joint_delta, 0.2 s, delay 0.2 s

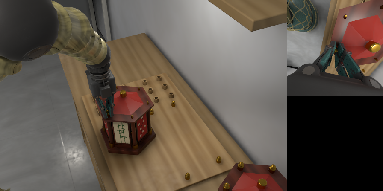R joints 142 34 27 124 -63 -49 -21, 608 -214 224, 0 0 -100, 97 -24 0, 10. Torso joints 642. Base. Camera 274 -974 974, 41 64 -65, 81 -58 -5

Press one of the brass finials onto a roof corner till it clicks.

R495496497501494507504518 B500500500
